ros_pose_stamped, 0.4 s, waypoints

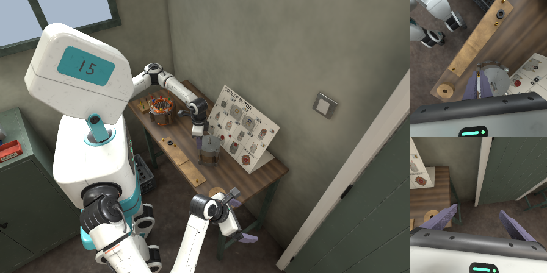R 490 -297 1021, 61 3 -79, 4 -100 0, 128. L 445 168 932, 0 0 -100, 39 92 0, 9. Camera 243 -632 1891, 19 65 -73, 96 -28 0
right_pose: {position: {x: 0.4898, y: -0.2968, z: 1.0214}, orientation: {x: -0.947, y: -0.021, z: -0.321, w: 0.006}}
right_gripper: {position: 0.1280}
left_pose: {position: {x: 0.4451, y: 0.1685, z: 0.9322}, orientation: {x: -0.201, y: -0.980, z: -0.001, w: 0.001}}
left_gripper: {position: 0.0090}

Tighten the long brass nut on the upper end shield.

right_pose: {position: {x: 0.4897, y: -0.2970, z: 1.0213}, orientation: {x: -0.947, y: -0.021, z: -0.321, w: 0.006}}
left_pose: {position: {x: 0.4450, y: 0.1684, z: 0.9323}, orientation: {x: -0.309, y: -0.951, z: -0.001, w: 0.001}}
left_gripper: {position: 0.0240}
